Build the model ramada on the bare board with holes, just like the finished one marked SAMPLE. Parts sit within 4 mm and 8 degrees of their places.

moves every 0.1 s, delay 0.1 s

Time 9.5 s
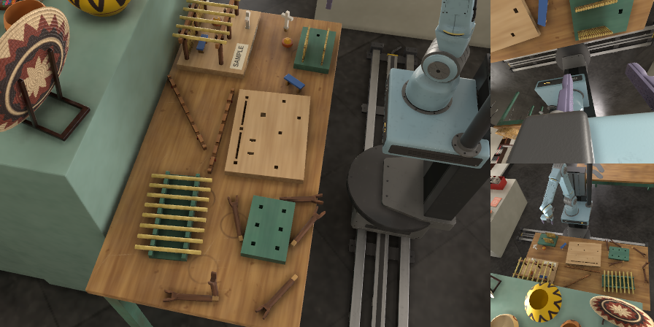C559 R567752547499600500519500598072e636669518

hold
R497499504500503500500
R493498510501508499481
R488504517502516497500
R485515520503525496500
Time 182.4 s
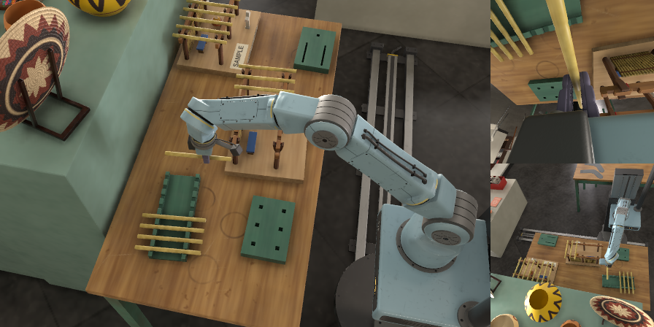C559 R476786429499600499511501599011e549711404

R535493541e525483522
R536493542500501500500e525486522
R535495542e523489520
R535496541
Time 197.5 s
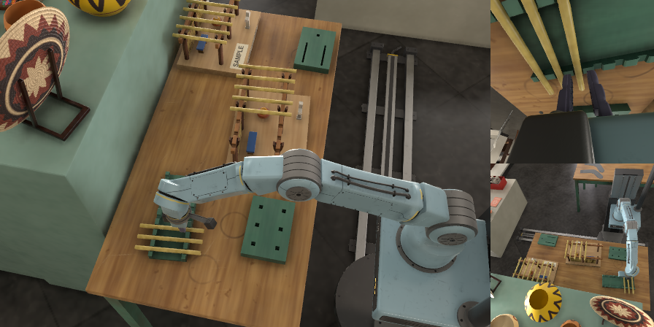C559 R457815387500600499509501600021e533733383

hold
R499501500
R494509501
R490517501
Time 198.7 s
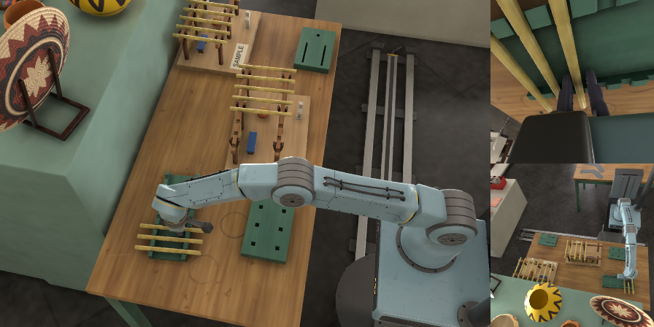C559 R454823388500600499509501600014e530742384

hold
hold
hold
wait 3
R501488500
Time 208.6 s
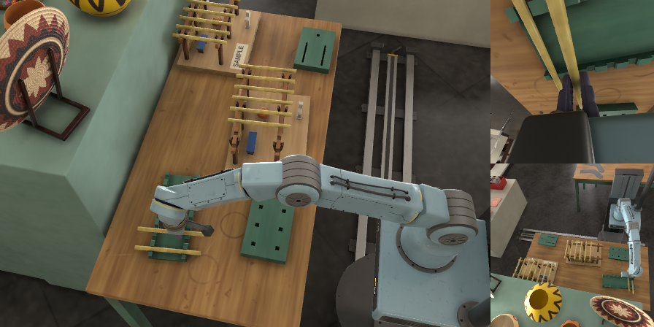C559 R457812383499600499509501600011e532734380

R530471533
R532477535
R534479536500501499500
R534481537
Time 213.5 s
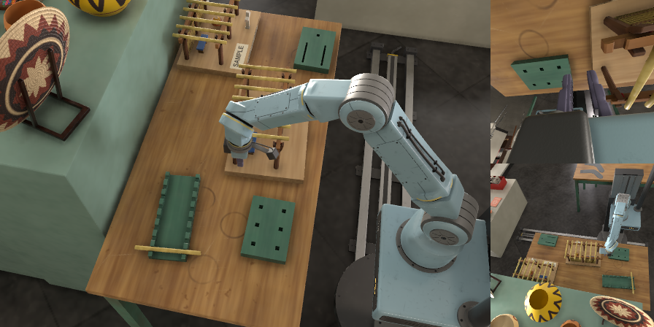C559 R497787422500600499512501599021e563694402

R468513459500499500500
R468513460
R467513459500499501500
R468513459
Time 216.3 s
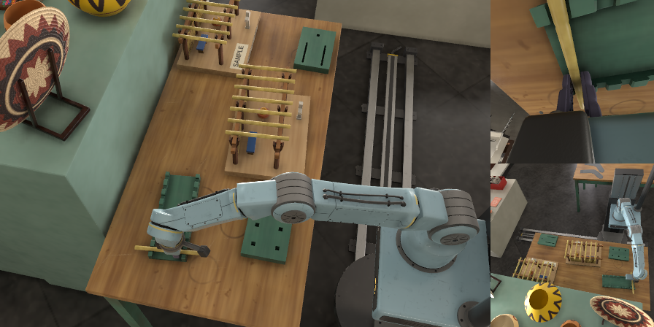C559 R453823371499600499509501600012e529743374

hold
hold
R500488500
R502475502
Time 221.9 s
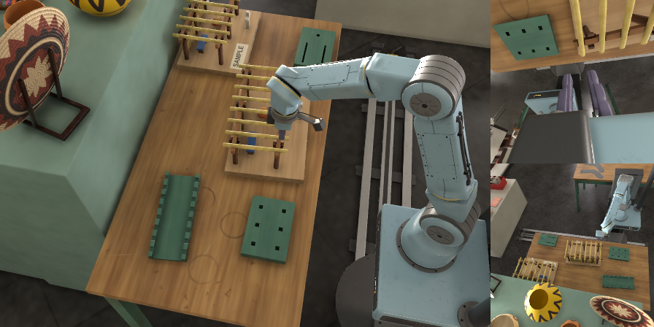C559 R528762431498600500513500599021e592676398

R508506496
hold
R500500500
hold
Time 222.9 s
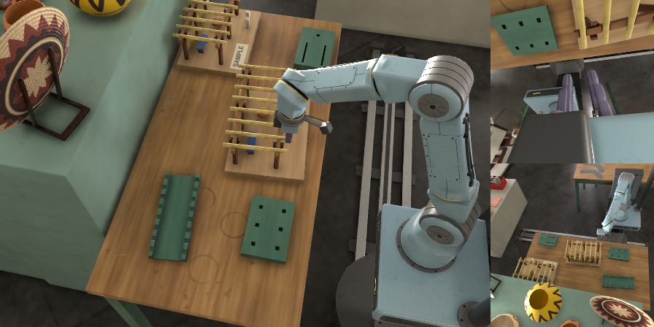C559 R531764429499600500513500599021e594674396

done
